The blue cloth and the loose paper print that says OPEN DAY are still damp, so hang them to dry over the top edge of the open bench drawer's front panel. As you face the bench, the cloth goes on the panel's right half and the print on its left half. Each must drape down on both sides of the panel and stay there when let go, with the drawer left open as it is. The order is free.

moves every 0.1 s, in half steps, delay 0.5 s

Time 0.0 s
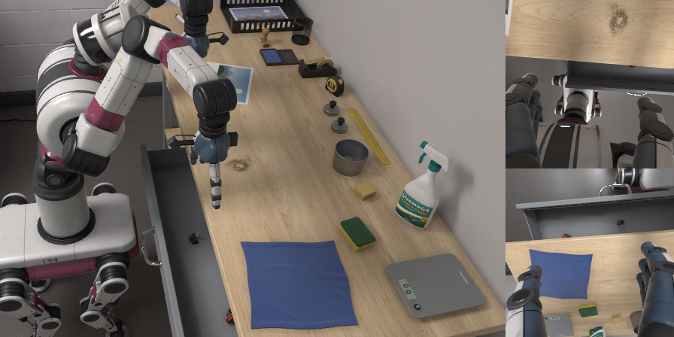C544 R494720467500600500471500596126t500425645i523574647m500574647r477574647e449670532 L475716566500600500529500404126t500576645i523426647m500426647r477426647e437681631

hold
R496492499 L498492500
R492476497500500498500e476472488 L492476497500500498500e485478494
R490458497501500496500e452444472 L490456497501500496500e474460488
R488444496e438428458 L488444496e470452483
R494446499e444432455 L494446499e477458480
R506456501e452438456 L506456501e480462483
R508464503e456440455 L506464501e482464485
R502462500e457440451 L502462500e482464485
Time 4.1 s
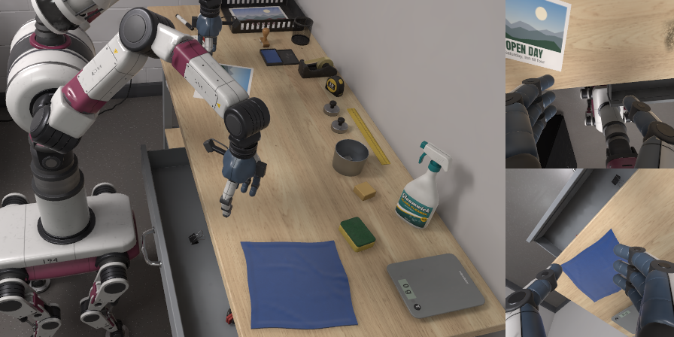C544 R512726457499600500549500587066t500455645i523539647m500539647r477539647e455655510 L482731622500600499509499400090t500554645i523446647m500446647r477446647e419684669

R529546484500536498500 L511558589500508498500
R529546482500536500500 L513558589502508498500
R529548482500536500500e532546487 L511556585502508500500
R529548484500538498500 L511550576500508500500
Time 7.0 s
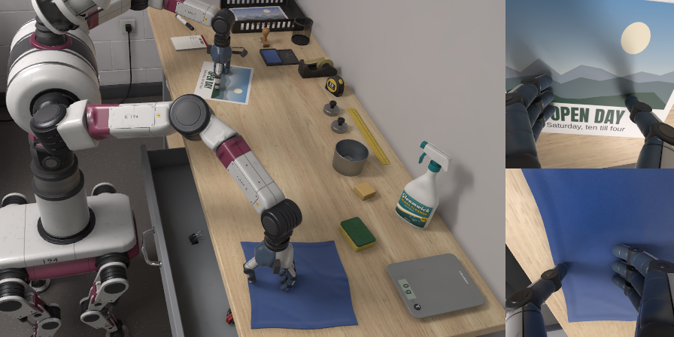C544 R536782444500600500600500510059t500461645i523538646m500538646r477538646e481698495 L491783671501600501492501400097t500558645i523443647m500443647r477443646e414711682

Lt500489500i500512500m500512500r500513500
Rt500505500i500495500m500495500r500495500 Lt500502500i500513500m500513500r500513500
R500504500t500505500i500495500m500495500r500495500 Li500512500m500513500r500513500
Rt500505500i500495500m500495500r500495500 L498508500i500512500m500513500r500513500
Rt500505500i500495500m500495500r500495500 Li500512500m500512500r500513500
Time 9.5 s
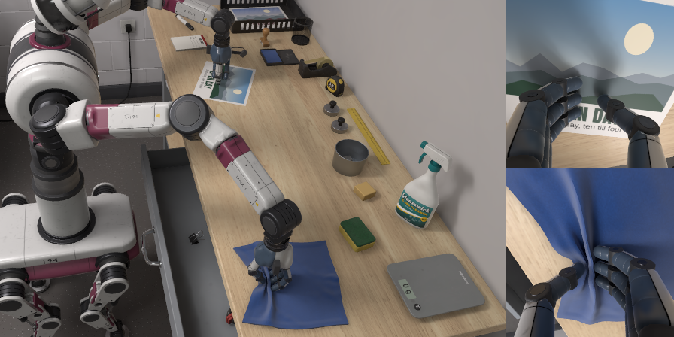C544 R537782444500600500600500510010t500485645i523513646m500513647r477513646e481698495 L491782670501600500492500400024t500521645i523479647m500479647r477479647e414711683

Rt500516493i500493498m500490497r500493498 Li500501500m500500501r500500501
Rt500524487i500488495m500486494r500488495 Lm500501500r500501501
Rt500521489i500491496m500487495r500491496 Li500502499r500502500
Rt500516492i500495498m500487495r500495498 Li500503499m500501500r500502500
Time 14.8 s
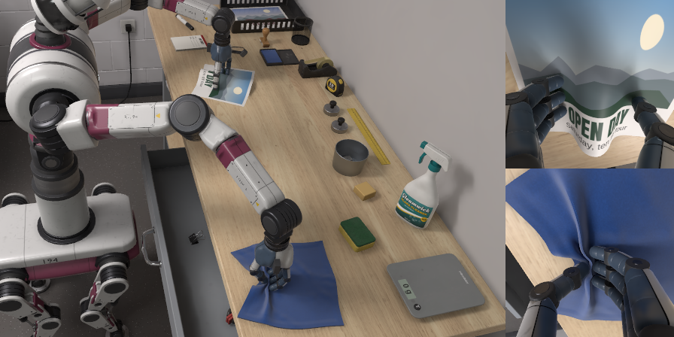C544 R537782444500600500600500510003t500490644i523509646m500512648r477509646e481698495 L491783673500600501484501401087t500567645i523461646m500462646r477464646e414711683

L498510498498500502500i500505500m500505500r500503500
Li500502500m500504500
Lt500476501i500506499m500506499r500505499
Lt500462500i500512497m500511497r500510497
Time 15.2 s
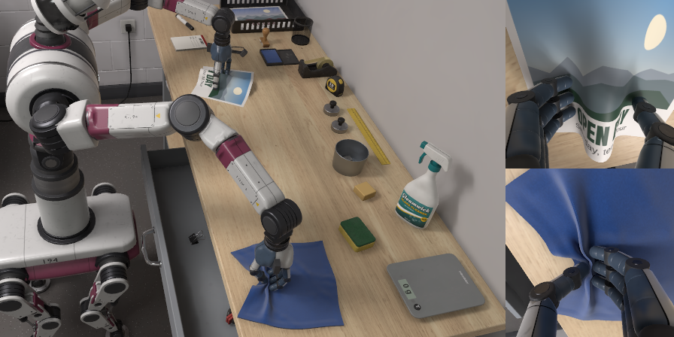C544 R537782444500600500600500510003t500490644i523509646m500512648r477509646e481698495 L491782673500600501484501401076t500568644i523472647m500474647r477476646e413711683

Lt500453495i500518494m500517494r500515494
Lt500461493i500517495m500516495r500514495
L500510502t500470492i500517496m500515496r500514497
Lt500478492i500516497m500515497r500515498
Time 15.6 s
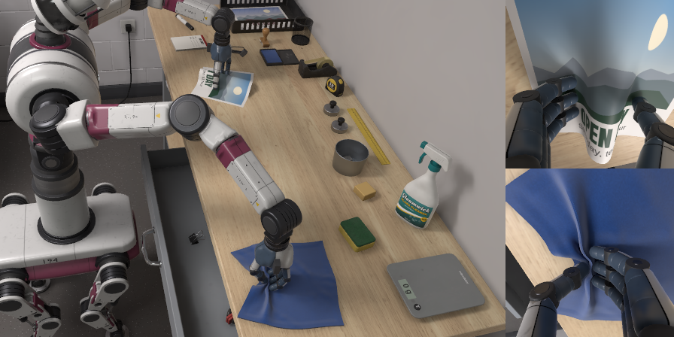C544 R537782444500600500600500510003t500490644i523509646m500512648r477509646e481698495 L491782673500600500484500401069t500565645i523475647m500477646r477480646e413711683

Lt500486495i500513498m500513498r500514498
Lt500494499i500508501m500510500r500510500
Lt500499501i500504502m500507501r500506501
Lt500502502i500502502m500504501r500503501
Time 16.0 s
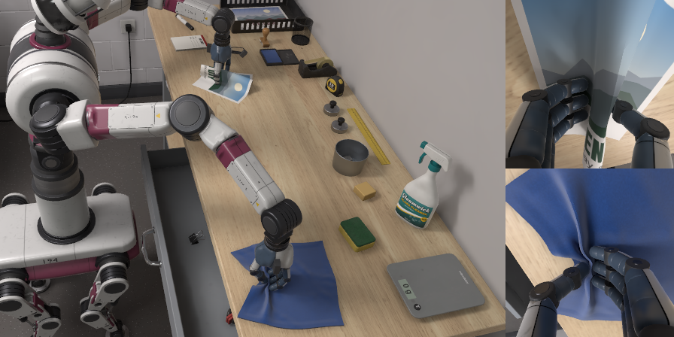C544 R537782444500600500600500510003t500490644i523509646m500512648r477509646e481698495 L491783673500600499484499401015t500525642i523491642m500493642r477493641e413711683

Lt500503502i500502502m500503501r500501501
Lt500503502i500501502m500501501r500499501
Lt500504501i500499501m500500501
Lt500504501i500498501m500499501r500498501
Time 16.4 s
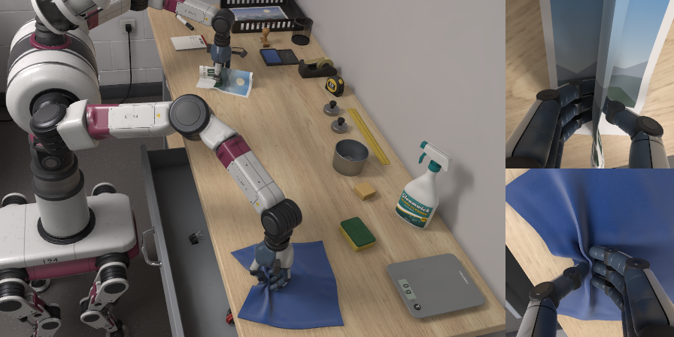C544 R537782444500600500600500510003t500490644i523509646m500512648r477509646e481698495 L491783673500600499484499401000t500518641i523502642m500501643r477503643e413712683

Lt500504501
Lm500499501r500498501
Lt500503501i500498501m500498501
hold
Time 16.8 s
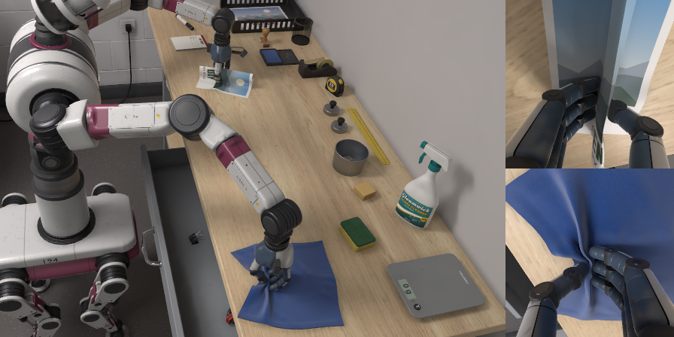C544 R537782444500600500600500510003t500490644i523509646m500512648r477509646e481698495 L491783673500600499484499401001t500522643i523504645m500503645r477503645e413711683

hold
Li500498501
Lt500502501
R500496500t500504499i500498500m500494498r500499500 L500506500t500499500i500500501m500501500r500500501
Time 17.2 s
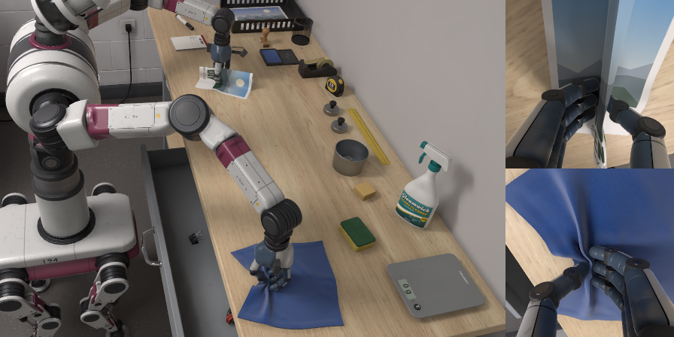C544 R537782444500600500600500510003t500490644i523509646m500512648r477509646e481698495 L491783673500600499484499401005t500525643i523503645m500502645r477502645e413711683

R500488500t500506498i500497499m500492498r500498499 L500504500t500497500i500501500r500501500
R500478500 L500502500t500496500
R502468500t500506498 L500500500
R500452500 L500500500m500501500
R498432500r500499500 L500500500
R486416500500496500500e484452510 L500498500
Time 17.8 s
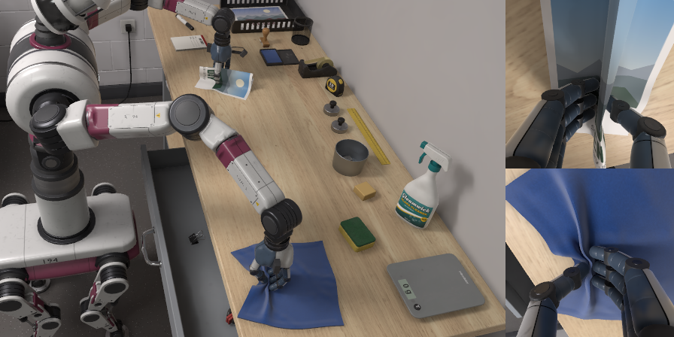C544 R536781444500600500600500509003t500491644i523509646m500512648r477509646e481697495 L491783673500600499484499401006t500526644i523502645m500502646r477502646e413711683

R474406500500490500500e478440515 L500498500
R462406500500484500500m500492497e471434520 L500496500
R452408499500482502500e466434521 L500492500
R442414497500480502500e462434521 L500476500
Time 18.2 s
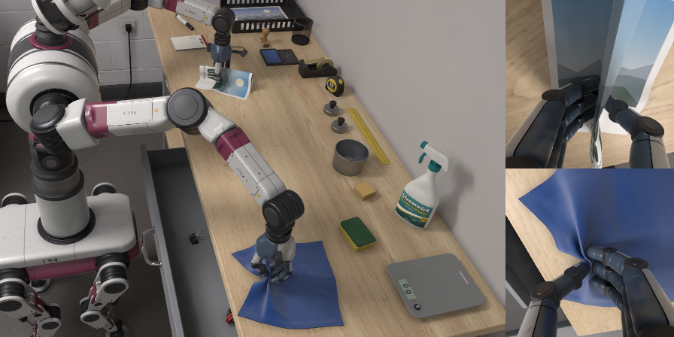C544 R536770444500600500600500510002t500491645i523507646m500512648r477507645e479691495 L491782673499600499484499401004t500524644i523503645m500502646r477503646e413711683

R434422496500482502500e459434518 L500458500
R420438496500488502500i500499500e456438524 L497438493500498500500
R410452496e455444530 L493424479500494502500
R407468498e457452528 L487434455497484506500
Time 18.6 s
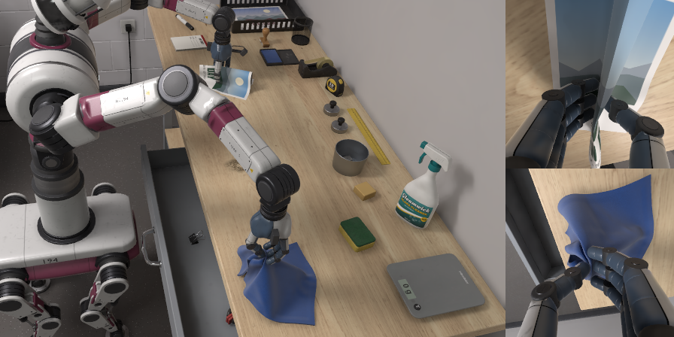C544 R529750444501600500598500520002t500492645i523507646m500512648r477507645e473677499 L491781673499600500484499401004t500524644i523503645m500502646r477503646e413710683

R410478496r500499500e460460524 L480456434497472508500
R424488496e469470518 L476474419497466510500
R444492497e478480513 L473480413496464512500
R470496497e489490506 L473480411494464511500
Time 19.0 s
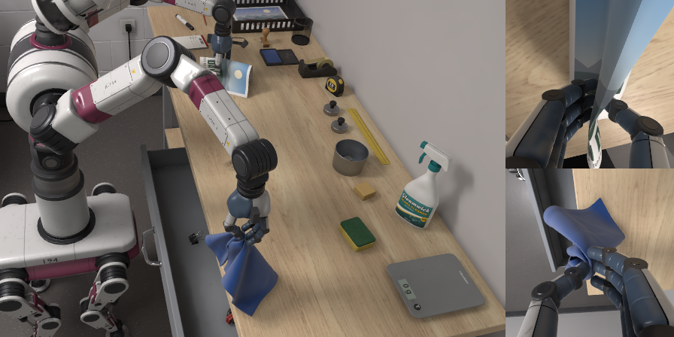C544 R512736443501600500596499529002t500492645i523506645m500512648r477507645e463663505 L490768671499600499486499401002t500523644i523503645m500503646r477503646e412705683

R488500498t500506498e498498502 L473482411494466511500
L473482411494466511500
L471482411494464511500
L471480411494464511500
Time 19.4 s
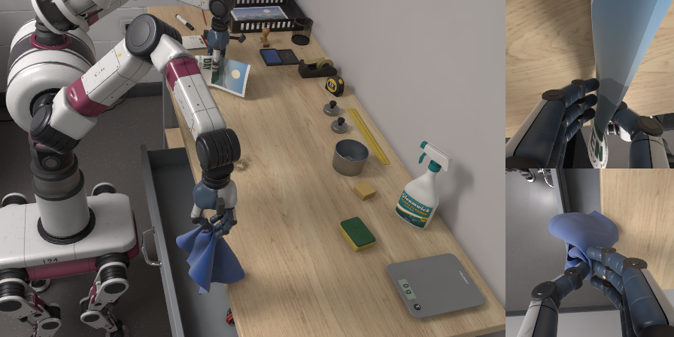C544 R496732442501600500596500529002t500492645i523506645m500512648r477506645e456655509 L485761654494600496510497401002t500523644i523503645m500503646r477503646e413700681

Rm500491497 L473480411494464511500
Ri500499500 L473482411494464511500
L471482411496464512500
Rt500506497 L471484411495464509500
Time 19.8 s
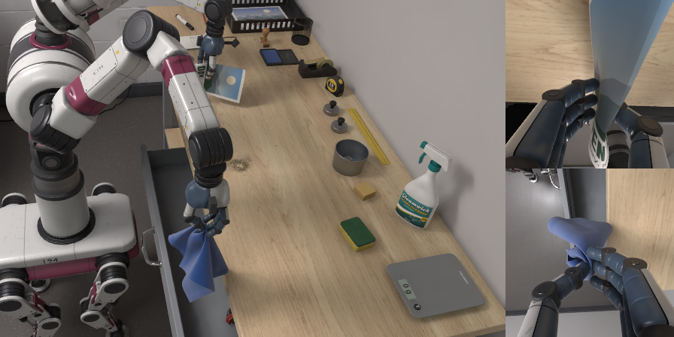C544 R494732442500600500596500528002t500492645i523506645m500512648r477506645e455655509 L479757635488599490535495407002t500523644i523503645m500503646r477503646e416696678

Rr500499500 L471488411495466509500
L471494411494466511500
L473500413494464511500
L473506413494464511500e519500479
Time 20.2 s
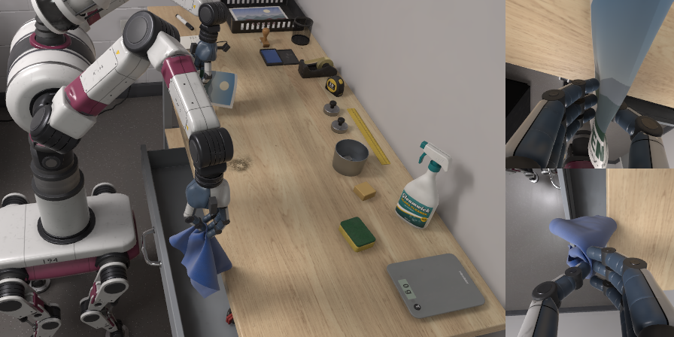C544 R494732442500600500596500528002t500492645i523505646m500512648r477506645e455655509 L473753616483597484559497419002t500523644i523503645m500503646r477503646e419692673

L471510411495464509500
L471512411495464509500
L471512411495464509500
R500500500 L471512411495464509500
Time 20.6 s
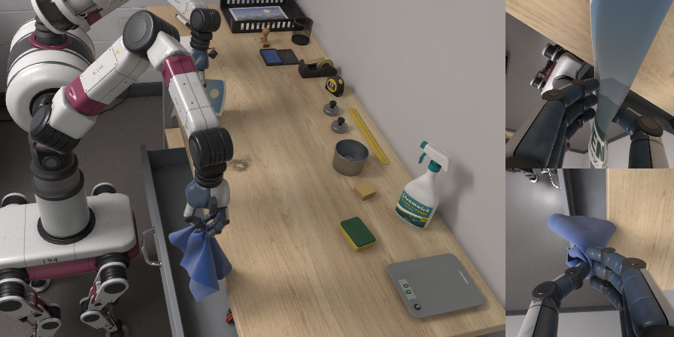C544 R494732442500600500596500528002t500492645i523505645m500512648r477505646e455655509 L467751596482595476578500437002t500523644i523503645m500503646r477503646e423689668

L473512413495464509500
L473514413494464511500
L471514411494464511500
L471512411495464509500
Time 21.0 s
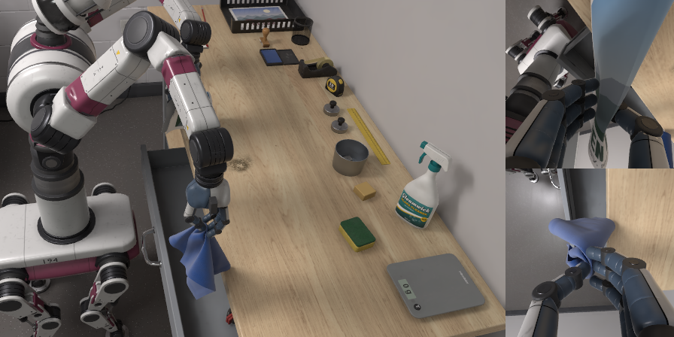C544 R494732442500600500596500528002t500492645i523505645m500512648r477505646e455655509 L461753577482593469592504460002t500523644i523503645m500503646r477503646e428687661

L471512411495466509500
L473512415495466509500
L474512419495468507500
L478510434495474505500
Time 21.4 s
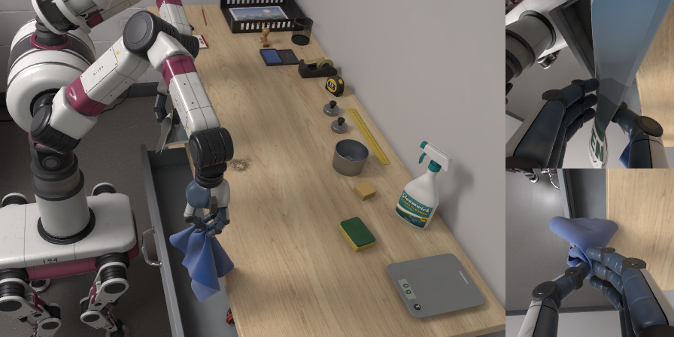C544 R494732442500600499596500528002t500492645i523505645m500512648r477505646e455655509 L454756557484591461598511486002t500523644i523503645m500503646r477503646e433684651

L485506451495480503500
L494504473496488501500
hold
L500500498
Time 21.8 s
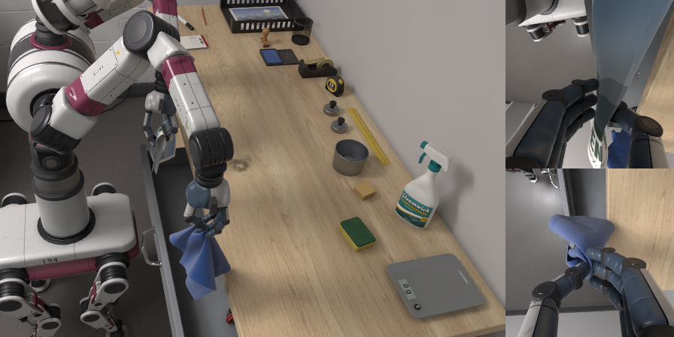C544 R494732442500600499596500528002t500492645i523505645m500512648r477505646e455655509 L448759539488589456598518510002t500523644i523503645m500503646r477503646e436679637

L500498500500500500500
hold
hold
hold
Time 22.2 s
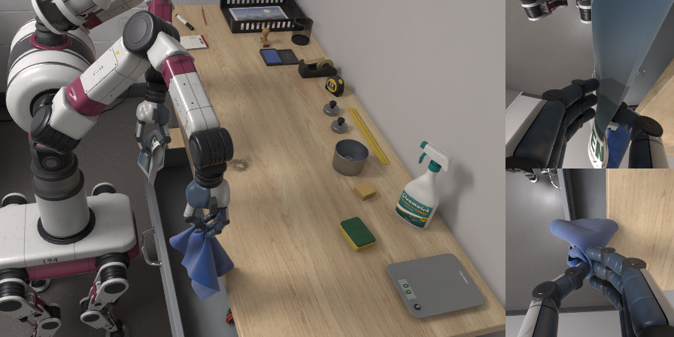C544 R494732442500600500596500528002t500492645i523505645m500512648r477505646e455655509 L446760532491588453596520519002t500523644i523503645m500503646r477503646e436676630

hold
hold
hold
hold
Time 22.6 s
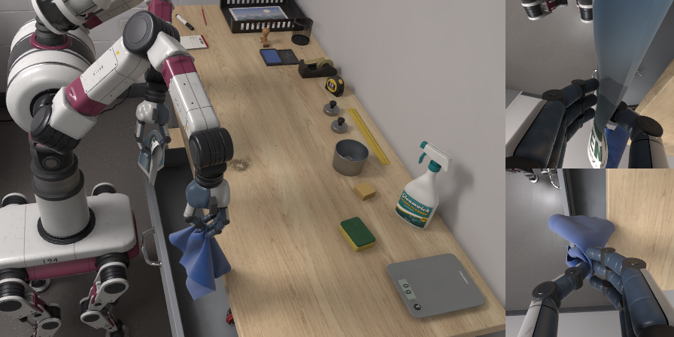C544 R494732442500600500596500528002t500492645i523505645m500512648r477505646e455655509 L446760532491588453596520519002t500523644i523503645m500503646r477503646e436676630

hold
hold
hold
hold
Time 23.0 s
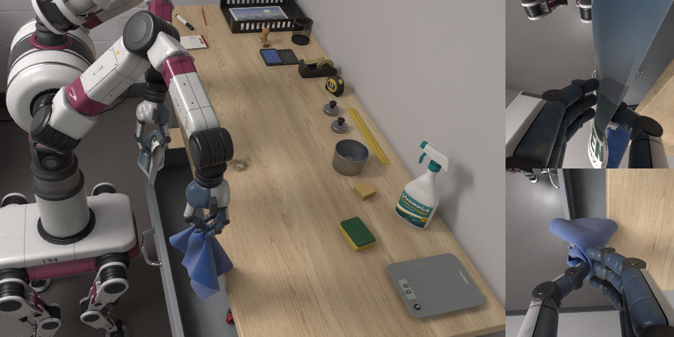C544 R494732442500600500596500528002t500492645i523505645m500512648r477505646e455655509 L446760532491588453596520519002t500523644i523503645m500503646r477503646e436676630

hold
hold
hold
hold
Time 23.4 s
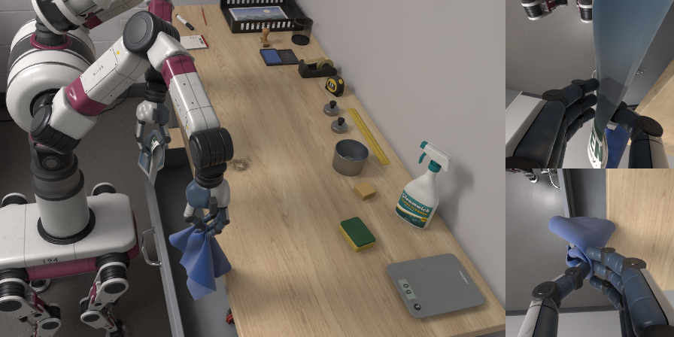C544 R494732442500600500596500528002t500492645i523505645m500512648r477505646e455655509 L446760532491588453596520519002t500523644i523503645m500503646r477503646e436676630

hold
hold
hold
hold
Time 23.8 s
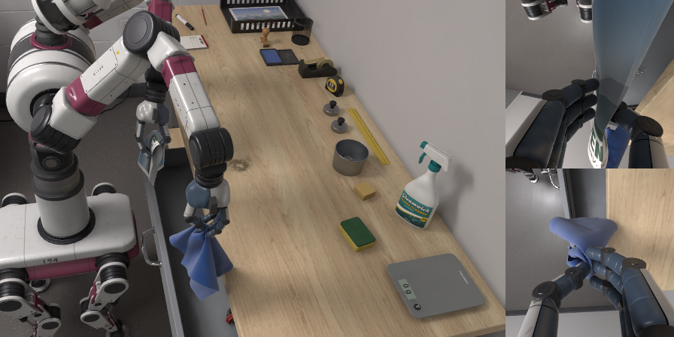C544 R494732442500600500596500528002t500492645i523505645m500512648r477505646e455655509 L446760532491588453596520519002t500523644i523503645m500503646r477503646e436676630

hold
R498522500 L498512500
R498550500 L494524499
R498576498e522518491 L494530497
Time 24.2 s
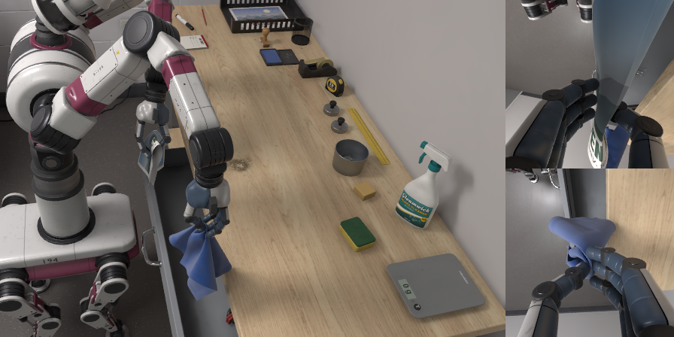C544 R494732442500600500596500528002t500492645i523505645m500512648r477505646e455655509 L446760532491588453596520519002t500523644i523503645m500503646r477503646e436676630

R496594497e528526488 L496530497
R492602499e529528482 L498530500
R488602498500498498500e528528478 L498530500
R473592492501498496500e519518470 L498530500
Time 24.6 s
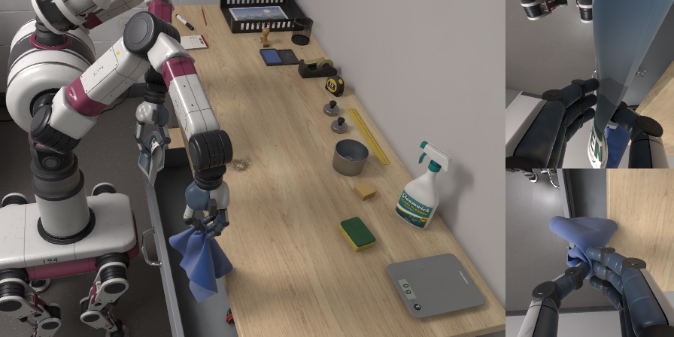C544 R494737442500600500596500528002t500492645i523505645m500512648r477505646e457656509 L446762532491588453596520519002t500523644i523503645m500503646r477503646e436676630

R453580487501500494500 L498530500
R440562483501500494500 L500528500
R430548479501500492500 L500528500
R426542479503500492500e480482434 L500530502
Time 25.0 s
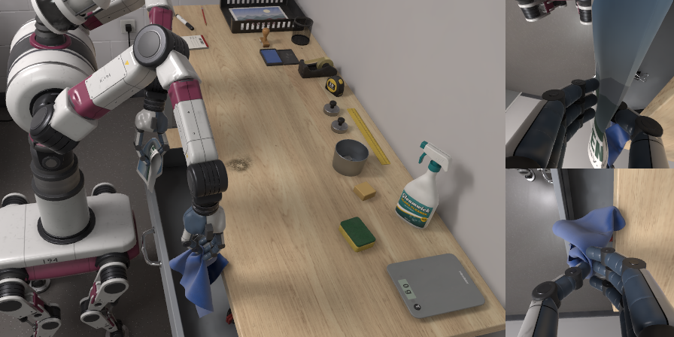C544 R493758442500600500596500529002t500492645i523505645m500512648r477505646e463662505 L445769532491588453596520519002t500523644i523503645m500503646r477503646e438678627

R428540479503500494500e478486432 L500530500
R432540480501500496500 L500530500
R436542480501500496500 L500526500
R442544483501500496500 L500516500
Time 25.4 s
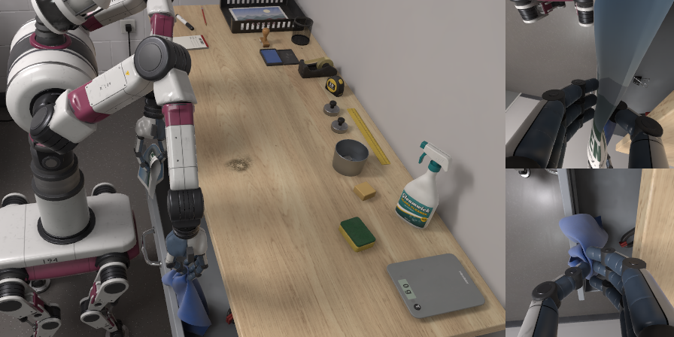C544 R481773438504600501596495529002t500492645i523505645m500512648r477505646e462661494 L445775532491588453596520519002t500523644i523503645m500503646r477503646e440681625

R451548487
R463550490e480518430
R471552492e482524433
R477548492e479524436
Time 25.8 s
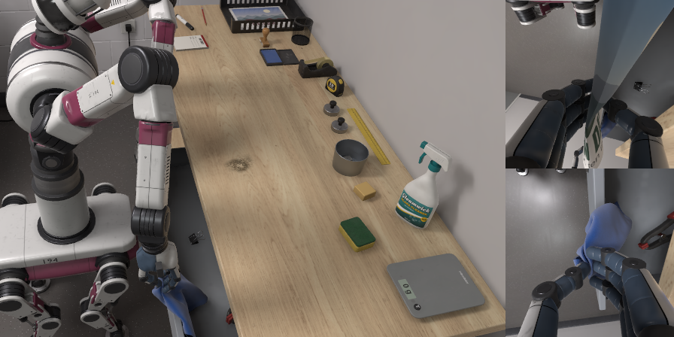C544 R468781434508600503595491529002t500492645i523505645m500512649r477505646e458659482 L445781532491588453596520519002t500523644i523503645m500503646r477503646e441683623

R481540495e480520446
R488522496
hold
hold
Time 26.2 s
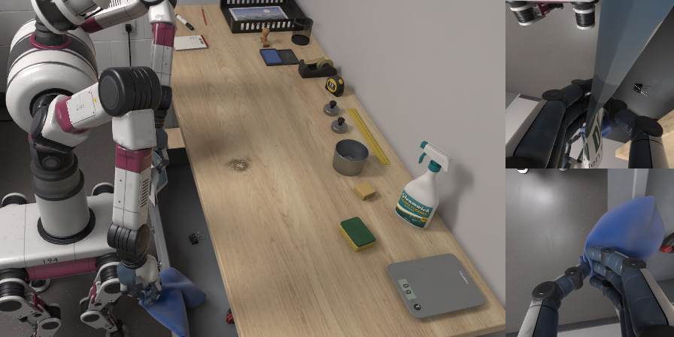C544 R458791431510599503595490529002t500492645i523505645m500512649r477505646e452660464 L445782532491588453596520519002t500523644i523503645m500503646r477503646e441684623

hold
hold
hold
hold
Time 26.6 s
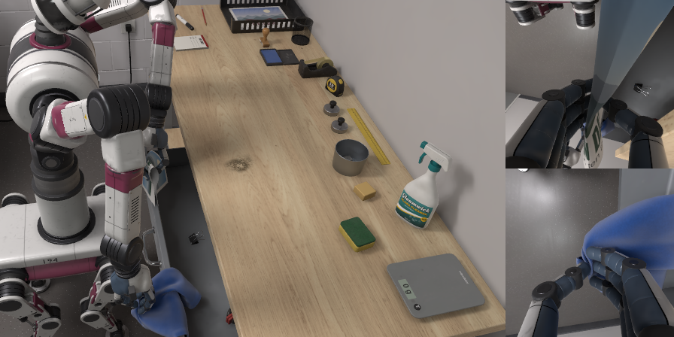C544 R455798430509600503595490529002t500492645i523505645m500512649r477505646e448664453 L445782532491588453596520519002t500523644i523503645m500503646r477503646e441684623

hold
hold
hold
hold
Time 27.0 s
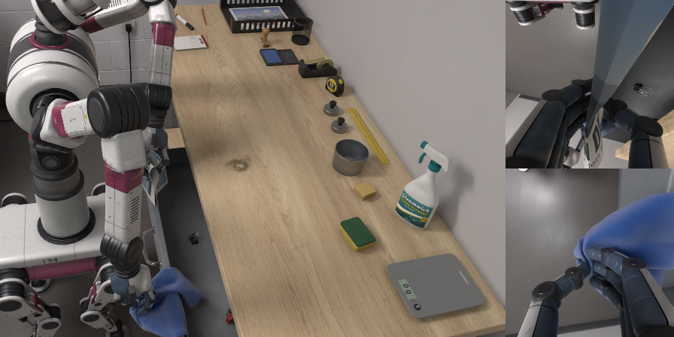C544 R455798430509600503595490529002t500492645i523505645m500512649r477505646e448664453 L445782532491588453596520519002t500523644i523503645m500503646r477503646e441684623

hold
hold
hold
hold
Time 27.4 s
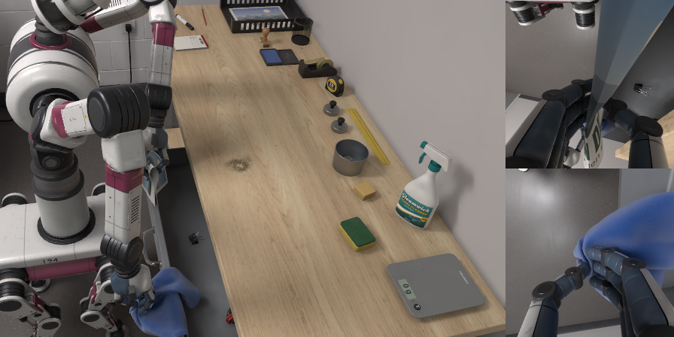C544 R455798430509600503595490529002t500492645i523505645m500512649r477505646e448664453 L445782532491588453596520519002t500523644i523503645m500503646r477503646e441684622

hold
hold
hold
hold
